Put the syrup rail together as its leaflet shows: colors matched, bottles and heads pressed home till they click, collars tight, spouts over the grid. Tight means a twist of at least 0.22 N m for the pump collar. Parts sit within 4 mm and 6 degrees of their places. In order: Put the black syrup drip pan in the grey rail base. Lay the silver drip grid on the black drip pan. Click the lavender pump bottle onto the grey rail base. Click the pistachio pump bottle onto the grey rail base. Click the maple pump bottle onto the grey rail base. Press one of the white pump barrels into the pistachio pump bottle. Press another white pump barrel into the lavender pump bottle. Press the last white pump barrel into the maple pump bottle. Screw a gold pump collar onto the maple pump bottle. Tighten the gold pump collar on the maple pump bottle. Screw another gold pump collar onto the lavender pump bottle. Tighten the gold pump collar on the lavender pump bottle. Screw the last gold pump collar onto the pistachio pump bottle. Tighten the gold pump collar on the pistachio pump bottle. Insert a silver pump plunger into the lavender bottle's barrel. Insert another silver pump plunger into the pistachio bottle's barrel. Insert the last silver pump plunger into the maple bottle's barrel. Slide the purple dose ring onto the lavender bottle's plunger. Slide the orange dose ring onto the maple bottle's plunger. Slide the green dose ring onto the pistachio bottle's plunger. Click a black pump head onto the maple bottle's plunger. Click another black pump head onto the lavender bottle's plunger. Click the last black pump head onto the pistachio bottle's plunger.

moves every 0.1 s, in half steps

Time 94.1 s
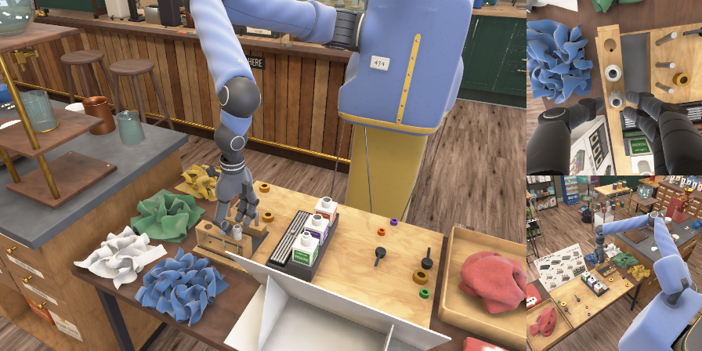C533 R479666437500600500560501580029t500474677i515525678m485525678e457538536

R504506501t500505500i500496500m500495500
Rt500505500i500496500m500495500
Rt500505500i500496500m500495500
Rt500505500i500496500m500495500
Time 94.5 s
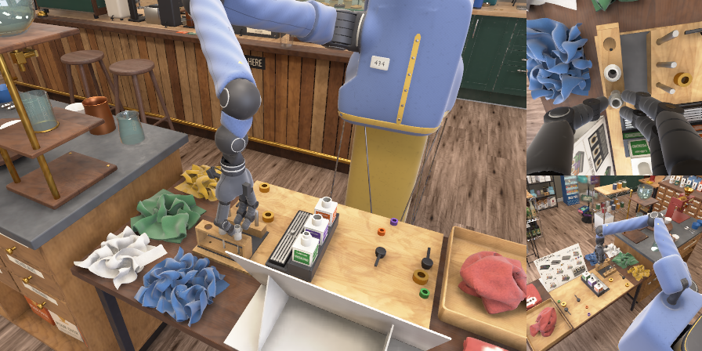C533 R479666437500600499560501580017t500480677i515520678m485519678e457539536

Rt500505500i500496500m500495500
Rt500505500i500496500m500495500
Rt500505500i500496500m500495500
Rt500501500i500499500m500495500
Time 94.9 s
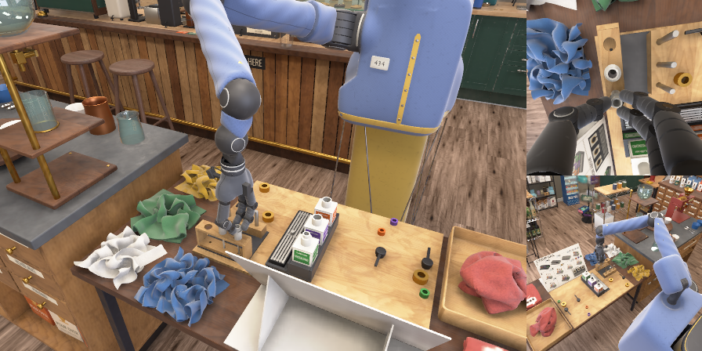C533 R479666437500600499560501580009t500484677i515517678m485515679e457539536

Ri500501500m500494500
Rt500499499m500493499
Rm500493499
Rt500505498i500497499m500497498
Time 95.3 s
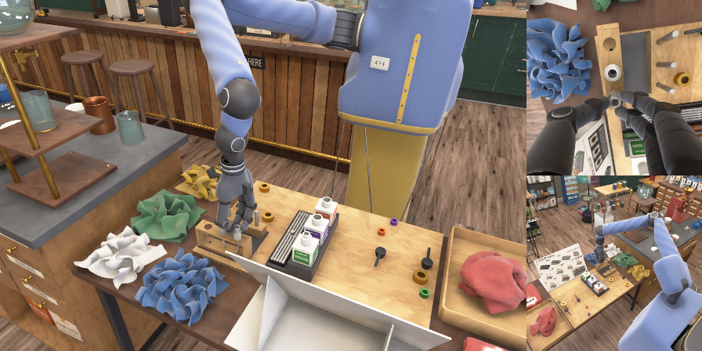C533 R479666437500600499560501580011t500481677i515518678m485511679e457539536

Rt500509497i500495498m500495497
R502494502t500511497i500493498m500494497
R502472502
R502446500t500506498i500496499m500494497e507472505
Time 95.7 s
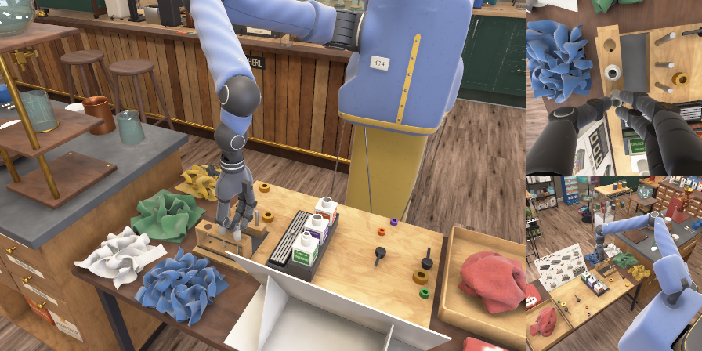C533 R479663437500600499560501580008t500485677i515517678m485513679e457538537

R502414500t500506498i500495498m500493497e512452510
R504392501t500505498
R511378502
R523378504502500500500t500506498i500494498m500492497
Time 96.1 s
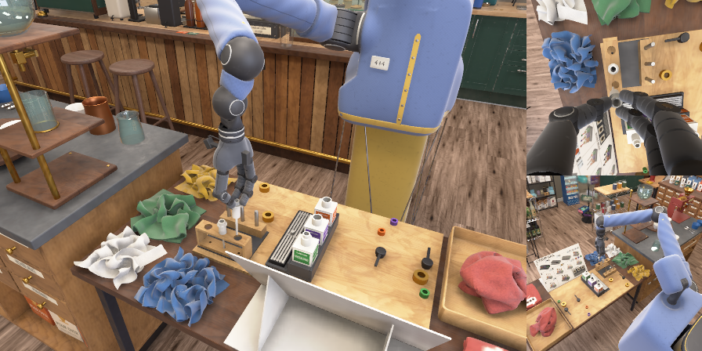C533 R480641437500600499560501580008t500485677i515517678m485513679e459526541

R548396507t500507498
R575420511504500499500t500507497i500493498m500491496e526458495
R601456516m500492497e526472485
R619484519504500497500e522488478
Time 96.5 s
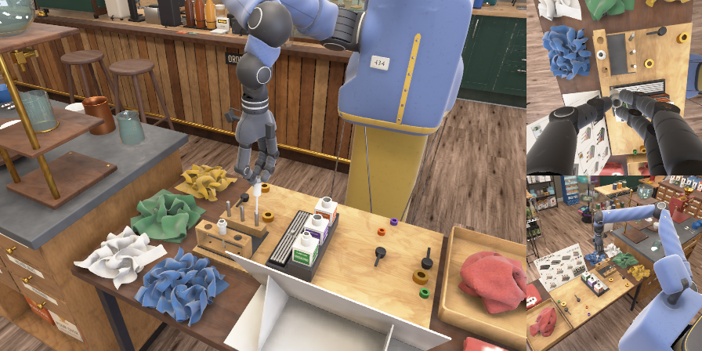C533 R497627439500600500560500580007t500485676i515517678m485513679e463516541

R624510522e519502470
R624522522504498497500e533484468
R618528521504498497500e538484463
R611526518503500495500e530500462
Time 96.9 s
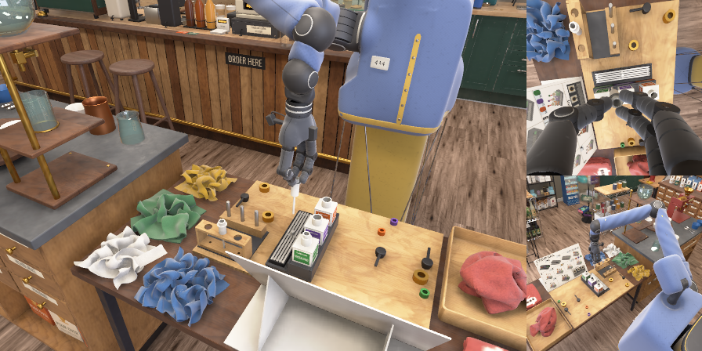C533 R521632444501600502560498580007t500485676i515517678m485513679e470513535

R592522516
R565516512
R542508509502500498500
R527504505t500504499i500495498m500494498
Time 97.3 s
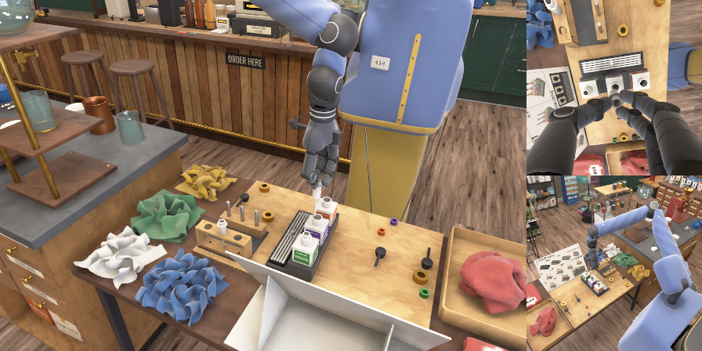C533 R534635446502600503560496580007t500485676i515517678m485513679e473514530

R515500503
Rm500493497
R504498501
hold
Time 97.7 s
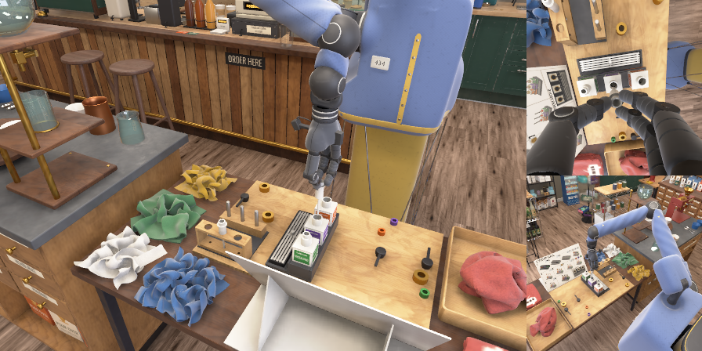C533 R535636446503600503560496580008t500485677i515517678m485513679e474515529

hold
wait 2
R504502499504500501500
R504508497508500501500
R504528497
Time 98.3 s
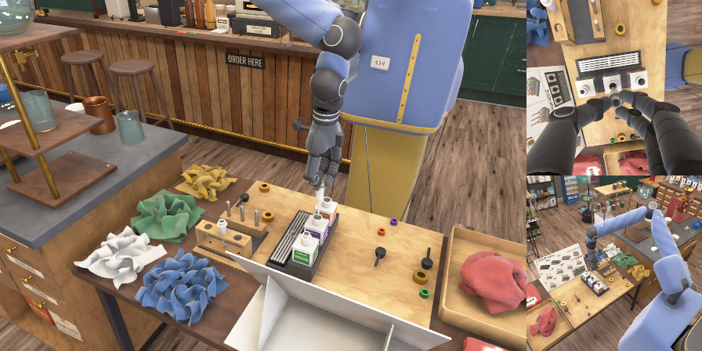C533 R535637446503600506560493580008t500485677i515517678m485513679e475515527

R502546498502500502500
R502560502e500534478
R502560502e498534480
R504548501
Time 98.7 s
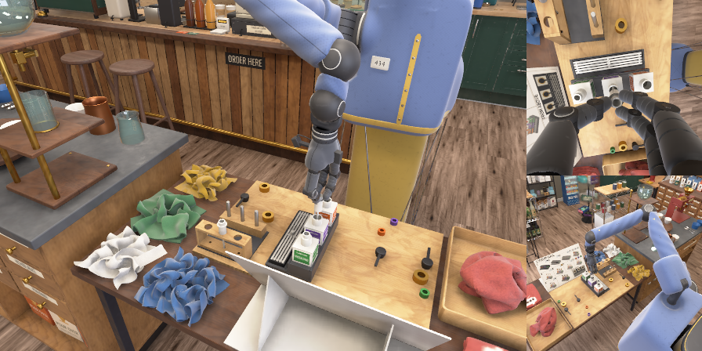C533 R535648446502600508560493580008t500485677i515517678m485513679e475521523

R502536502
R502526502
R502522502
R504512501
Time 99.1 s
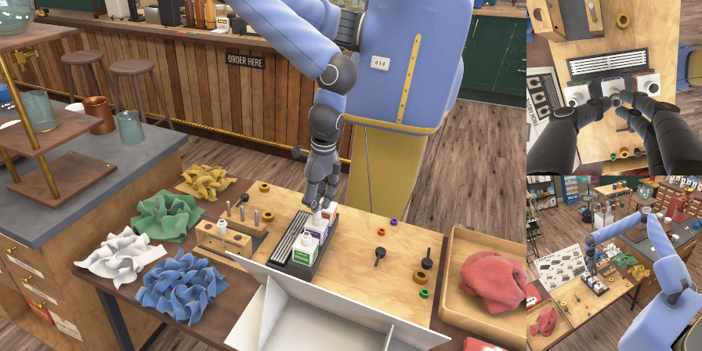C533 R535655446502600508560493580008t500485677i515517678m485513679e475526521

R504504501
hold
hold
R502510500
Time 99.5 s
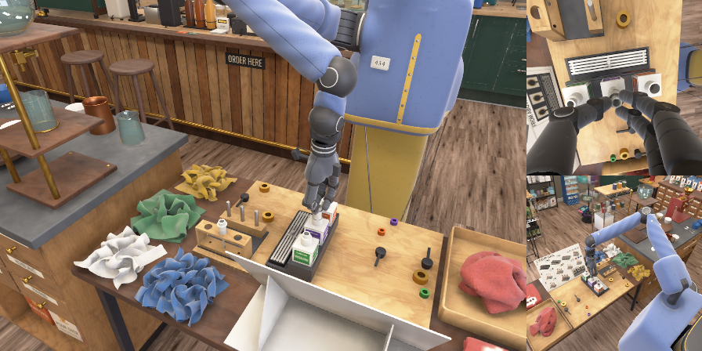C533 R535656446502600507560493580008t500485677i515517678m485513679e475526521

R502524500
R502532502
R502528502
R502516502
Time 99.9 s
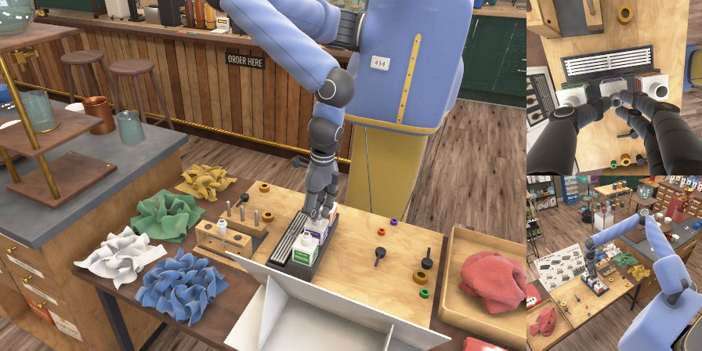C533 R535663446502600508560493580008t500485677i515517678m485513679e474530519

hold
hold
R502500502t500504499i500496499m500496499
R502502502t500501500i500499500m500499500
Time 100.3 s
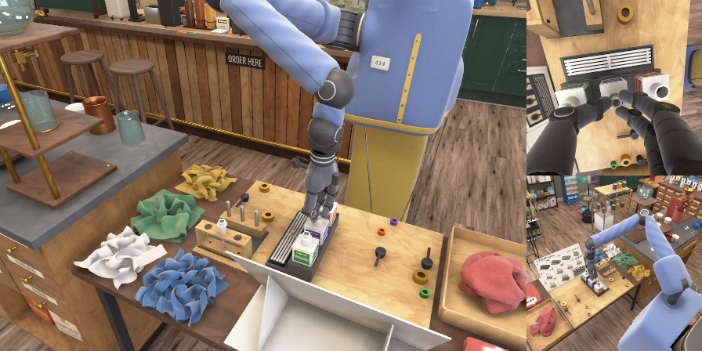C533 R535663446502600507560493580008t500484677i515517678m485513679e474531519

Rt500499500i500501500m500501500
Rt500498500i500502500m500503500
Rt500497500i500504500m500504500
Rt500496500i500505500m500506501
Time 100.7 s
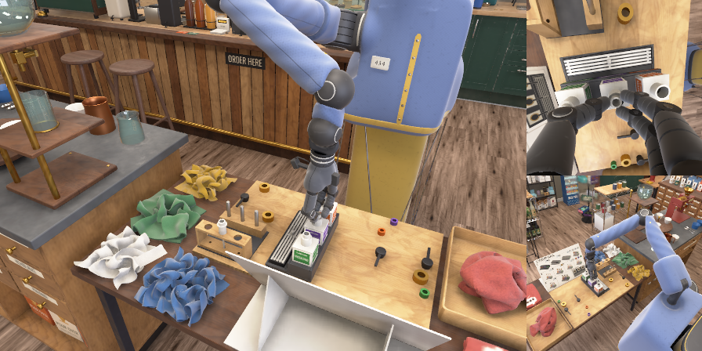C533 R535663446502600507560493580013t500481677i515519678m485514678e474531519

Rt500488499i500510500m500516500
Rt500491499i500507500m500518500
Ri500504500m500516500
Rm500504500
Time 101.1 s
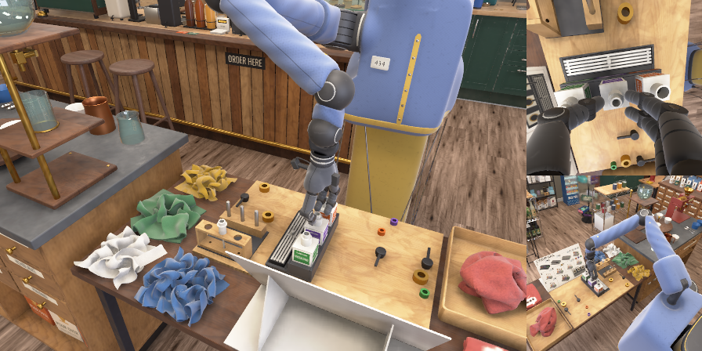C533 R535663446502600507560493580034t500472676i515527678m485531678e474531519

R502492500m500498500
R498474500m500496500e503484506
R488460500
R462460501
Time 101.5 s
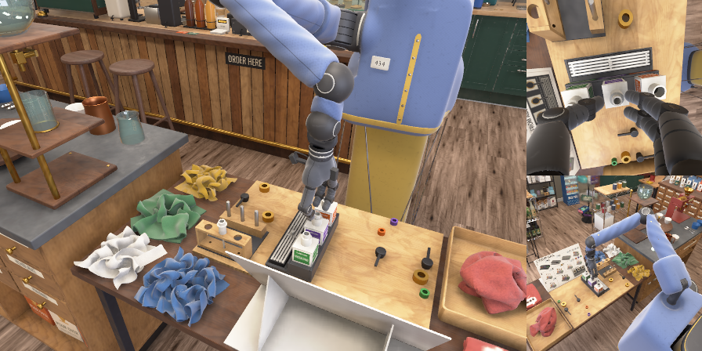C533 R533658446502600507560493580033t500472676i515527678m485527678e474528520

R431472499498500500500
R402486496496500501500
R385496495e461502544
R381498495496500503500e465502543
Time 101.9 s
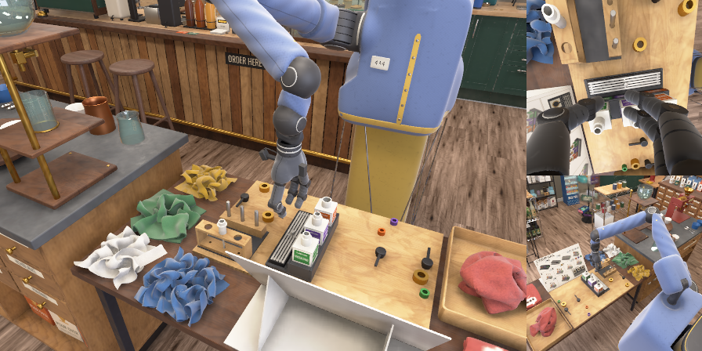C533 R511656444502600505560494580032t500472676i515527678m485527678e467527529

R381496495496500503500e467504541
R384498497496500503500e468508538
R381496495494500503500e466518537
R389498496e459540534
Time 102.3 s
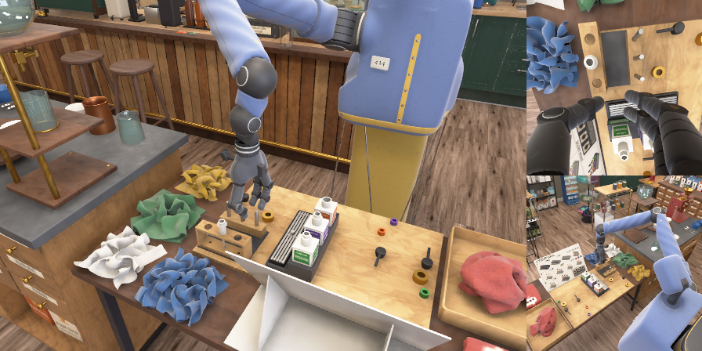C533 R486656443501600502560497580032t500472676i515527678m485527678e459528538

R396498497496500503500e465540529
R418500497496500503500e477524520
R443500498
R467496498
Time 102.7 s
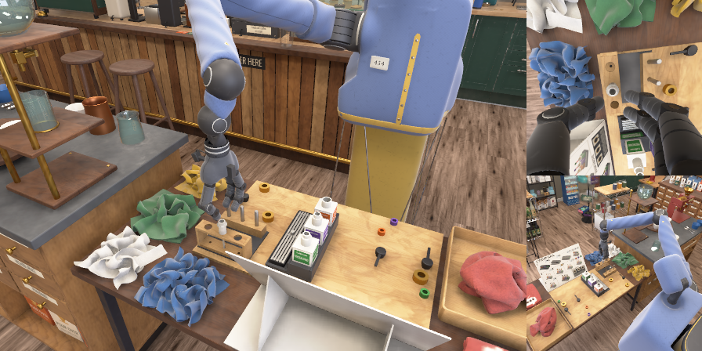C533 R469657442501600501560499580032t500472676i515527678m485527678e454532544

R482496499498500502500
R494496499
hold
hold
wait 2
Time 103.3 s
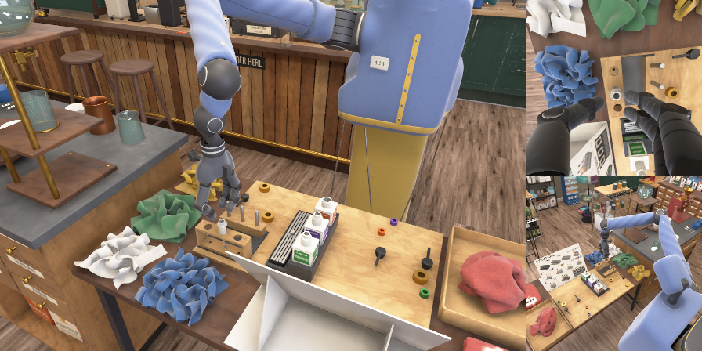C533 R467656442500600500560500580032t500472676i515527678m485527678e454533544

hold
hold
R504510501
R504524501
R505530503
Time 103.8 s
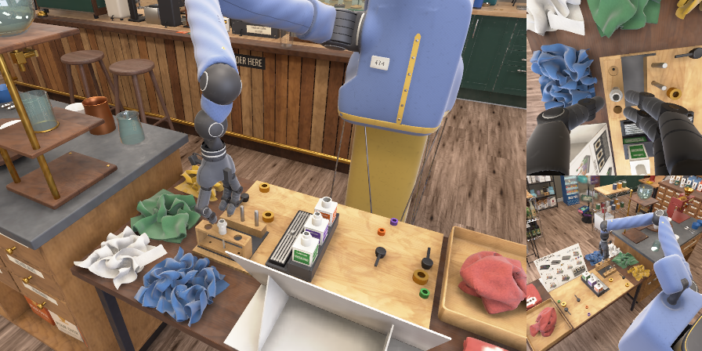C533 R468660442500600500560500580032t500472676i515527678m485527678e453534544

R504528501
R504526501
R504522501t500503500i500496500m500497500
R502514502t500504500i500495500m500496500
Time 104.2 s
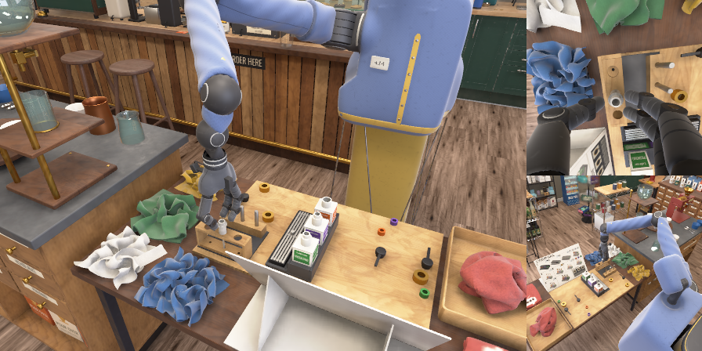C533 R468666442500600500560500580030t500473676i515525678m485526678e453538543

R502504502t500504500i500495500
Rt500504500i500495500m500496500
Rt500504500i500495500m500496500
Rt500504501i500495500m500496501
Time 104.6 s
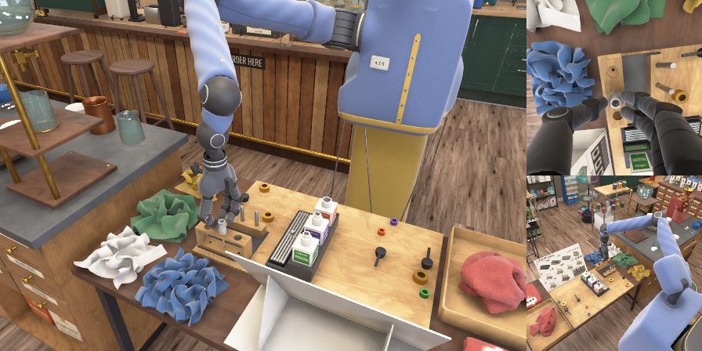C533 R468666442500600500560500580019t500478676i515519678m485521678e452538543

Rt500504501i500495500m500496501
R502498500t500505500i500495500m500495500
Rt500506500i500495500m500494500
Rt500506500i500495500m500494500
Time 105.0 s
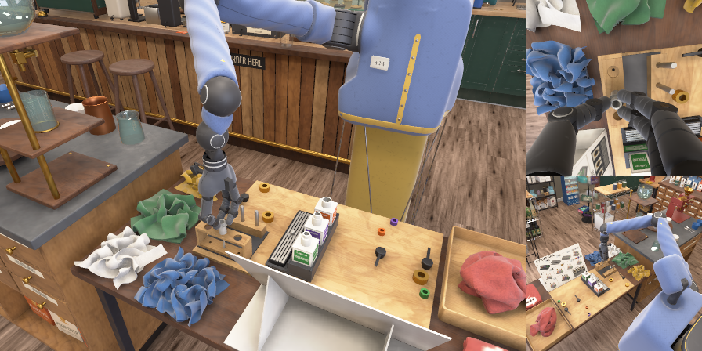C533 R468666442500600500560500580009t500483677i515514678m485516679e452539543

Rt500501500i500494500m500499500
Rt500503499i500498499m500498499
Rt500506497i500496498m500495498
Rt500509496i500495497m500494497
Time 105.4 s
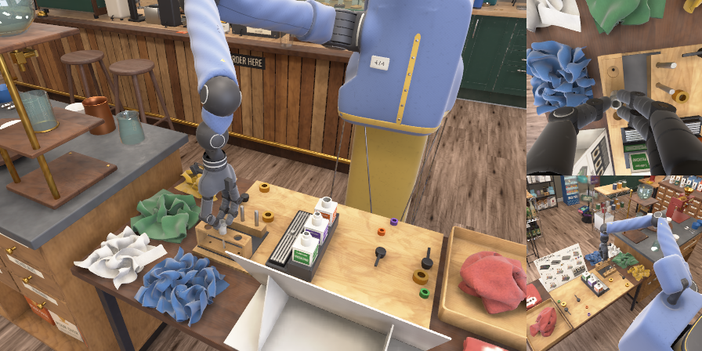C533 R468666442500600500560500580008t500484677i515513679m485516679e453539543

Rt500507497i500496498m500495498
R504494501i500495498
R504474501e504488501
R502448502e505474507
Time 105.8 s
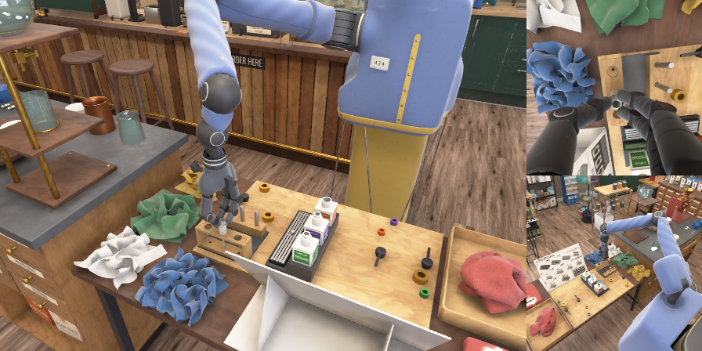C533 R468663442500600500560500580007t500484677i515513678m485516678e453537543

R502418502t500507497m500494498e508462511
R504398501e510454512
R511384502i500494497e515446514
R521382504t500508497i500493497m500493497e519444513
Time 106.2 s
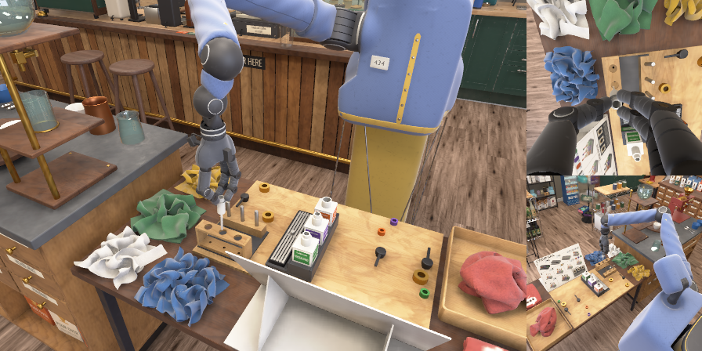C533 R469642443500600500559500580007t500485676i515513678m485516678e455527547

R547396514
R573418523
R595448529504500499500m500493498
R610470535
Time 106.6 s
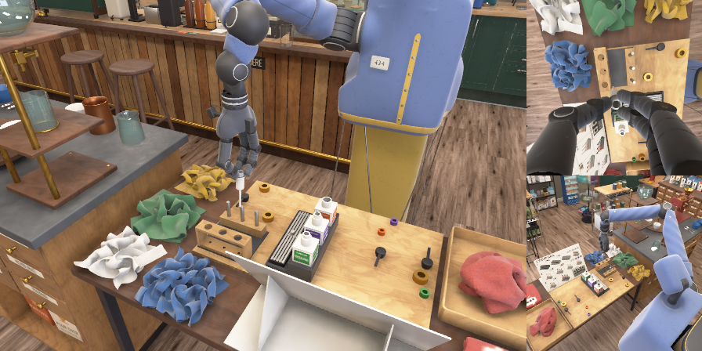C533 R485628448500600500560500580007t500485676i515513678m485516678e457517551

R618492535504500497500e510490490
R621504537e510496486
R618514535504500497500e511502480
R616520536
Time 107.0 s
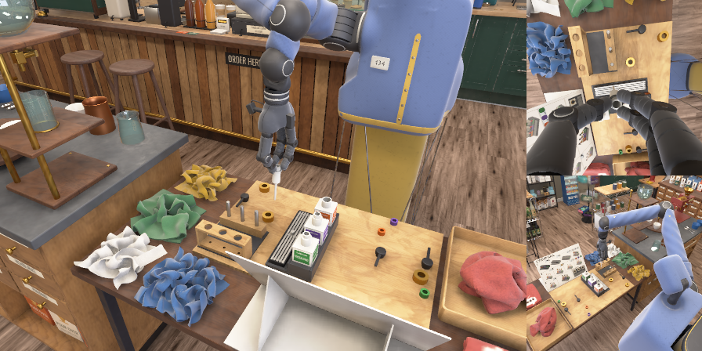C533 R509629455500600502560498580007t500485676i515513678m485515678e460515548

R616520536
R618522535504500497500
R614522536503500495500e517510462
R603518532e518508466
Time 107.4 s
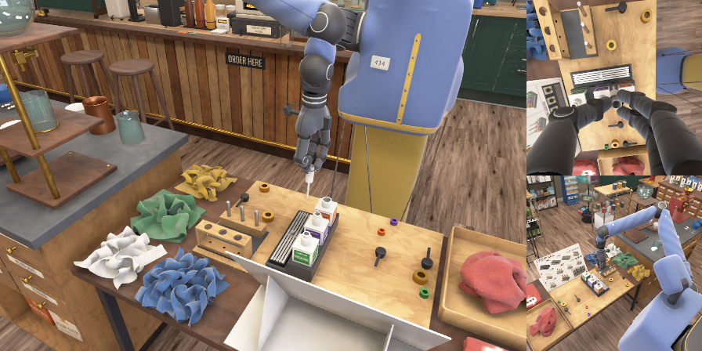C533 R532634462501600503559497580007t500485676i515513678m485515678e464516541

R584514525e515508471
R561510519502500498500
R541506513
R526504507
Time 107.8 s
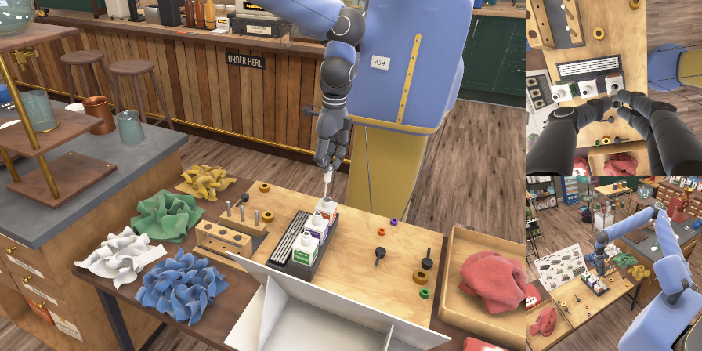C533 R543636466502600503559496580007t500485676i515513678m485515678e468516536

R513500504
hold
hold
hold
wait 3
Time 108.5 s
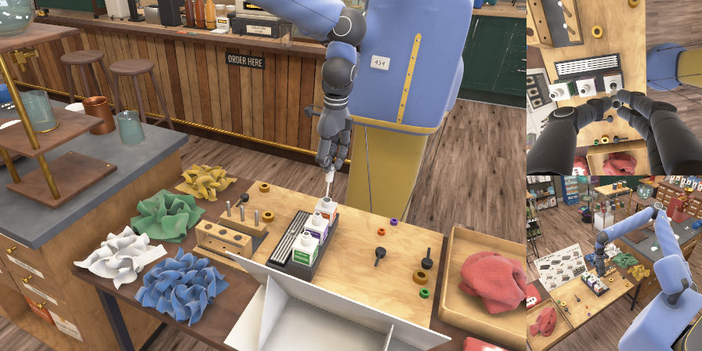C533 R544636466503600504559496580007t500485676i515513678m485515678e468517535

R502502502499500496500
R500508500501502494500
R500526500
R502546500500500498500
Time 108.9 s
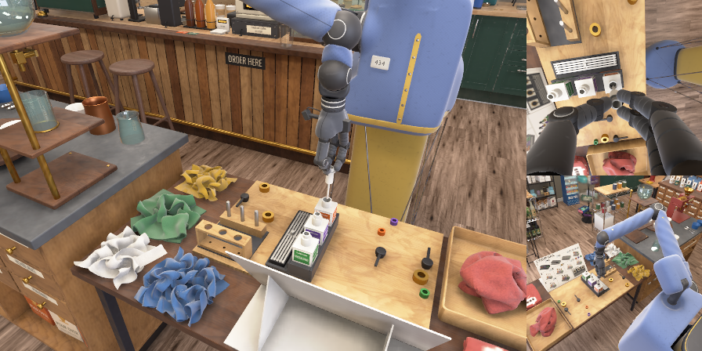C533 R544639466506600504560493580007t500485676i515513678m485515678e466519535

R504560501
R502560502e493536485
R502550502
R502536502
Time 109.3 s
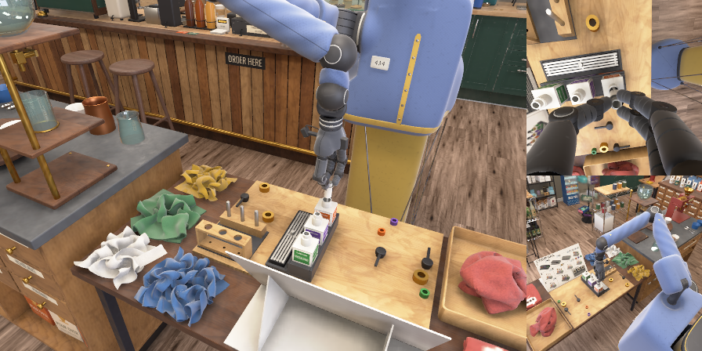C533 R544651466506600504560493580007t500485676i515513678m485515678e465527532

R502526502
R502522502
R502514502
hold
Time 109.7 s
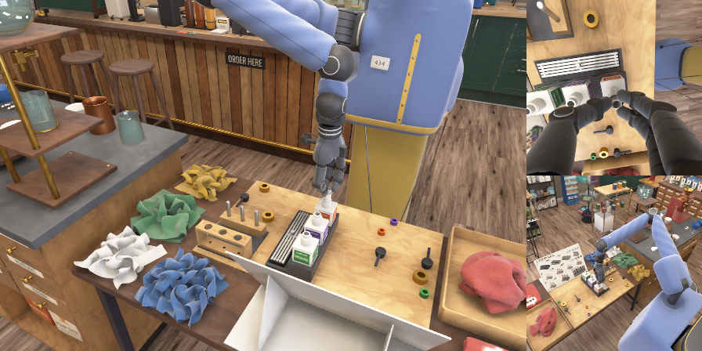C533 R544656466506600504560493580007t500485676i515513678m485515678e464530530

hold
hold
R502510502
R502524502t500507498i500492497
R502532500
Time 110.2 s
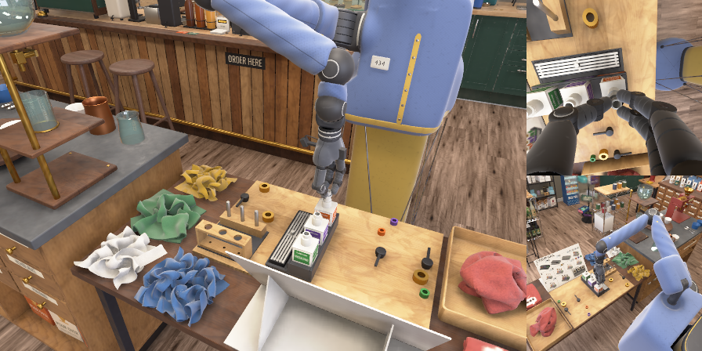C533 R544659466506600504560493580007t500485676i515513678m485515678e464532530

R502528500
R502516502
hold
hold
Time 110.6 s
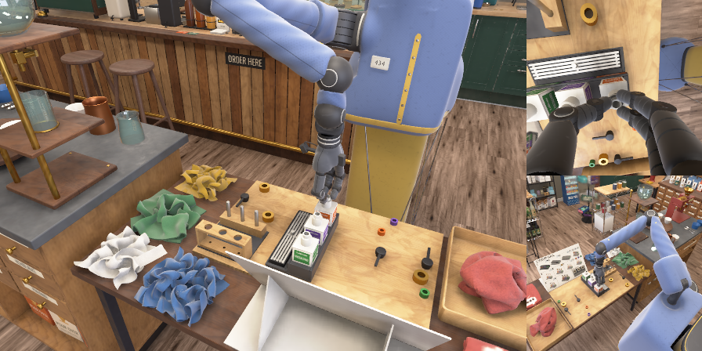C533 R544663466506600504560493580007t500484677i515513678m485515678e464535528

hold
R502502502t500504499i500496499m500497499
Rt500501500i500500501m500500501
Rt500499500i500502500m500502500
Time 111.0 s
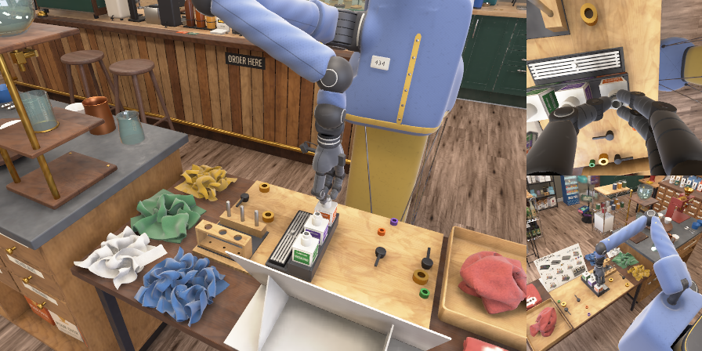C533 R544663466506600504560493580008t500484677i515513678m485516679e464535528

Rt500497500i500503500m500503500
R504504501t500496500i500505500m500504500
Rt500492499i500511500m500509500
Rt500489499i500517501m500515500
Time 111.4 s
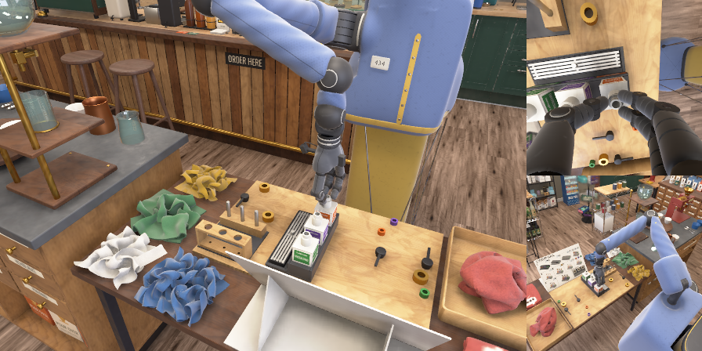C533 R544663466506600504560493580019t500477677i515516676m485521678e464535528

Rt500492499i500518501m500512500
R502498502t500496500i500511501m500504500
R502492502i500501500m500499500
R500472502500498500500t500501500i500496500e502480510
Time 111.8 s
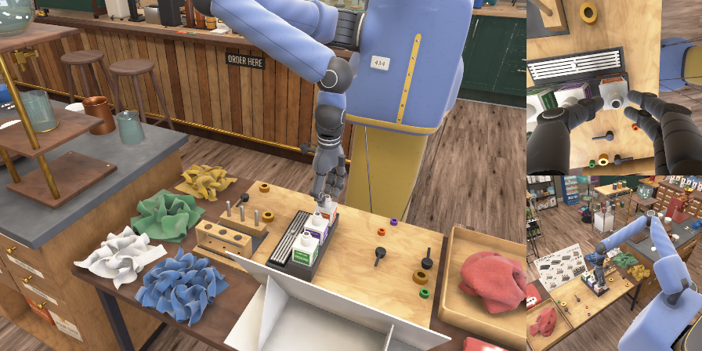C533 R544663466506600504560493580035t500471677i515530678m485528678e464535528

R494454503500494500500
R477454508498482502500
R456474516498468502500t500495500i500504500m500505500
R431508523496452501500t500493500i500507500m500506500
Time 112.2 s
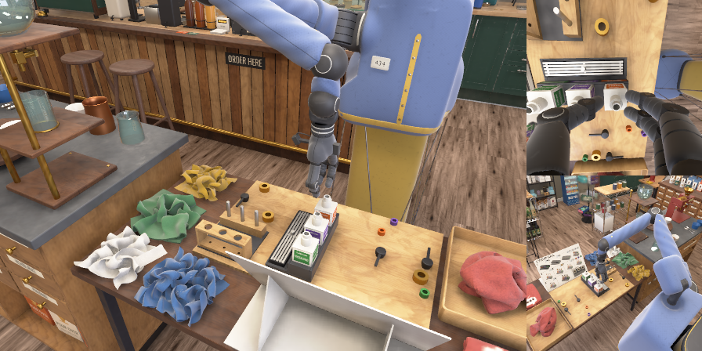C533 R537656468505600503545495589037t500470677i515529678m485529678e462529534

R412540528496440501500i500506500m500506500e457516553
R402564532496432503500e456526551
R404570530494430503500e458532548
R408572529496434503500
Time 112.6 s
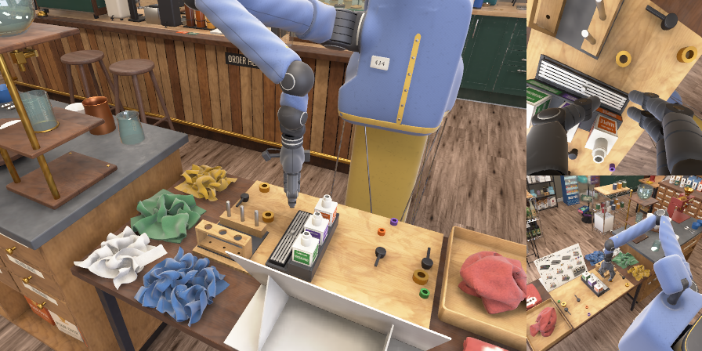C533 R517670474503600502498498600046t500465677i515533678m485534678e453533545

R412566528497438505500e451564552
R429556525497448505500e456566547
R447540520497462505500e472542534
R467522510498476502500e485518519
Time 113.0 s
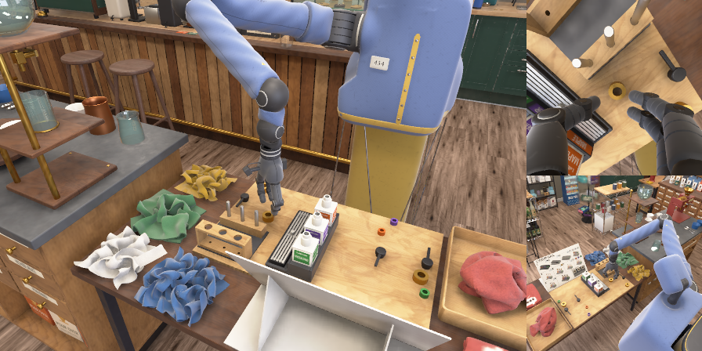C533 R502681479501600501465500594046t500465677i515533678m485534678e445543554

R483512507498486502500
R494504503498494502500
hold
hold
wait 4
